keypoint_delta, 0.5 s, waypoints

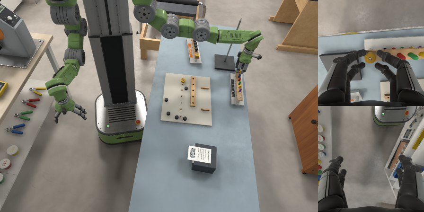R -430 1081 678, 0 100 0, 98 0 18, 126, tips 18 -74 147, 18 74 147, -18 74 147, -18 -74 147. L 575 1059 1061, 0 100 0, -23 0 -97, 23, tips 18 20 147, 18 -19 146, -18 -22 147, -18 18 146. Base. Camera 1143, 4 82 58, 100 -5 0

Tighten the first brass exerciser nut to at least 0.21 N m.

R499500500500501500500500500m500500500r500500500 L500500501534500513464500485t500496500i500503500m500505499r500498500 B500500500
